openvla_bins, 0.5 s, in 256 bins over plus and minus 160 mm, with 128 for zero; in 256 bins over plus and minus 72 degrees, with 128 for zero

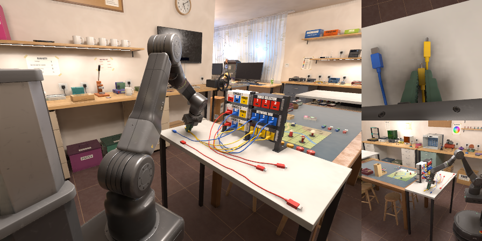R 48 54 1077, -23 69 69, 89 -14 43, 11. Base. Camera 399, 0 -95 -30

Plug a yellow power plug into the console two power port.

163 75 80 128 165 140 0 128 128 128
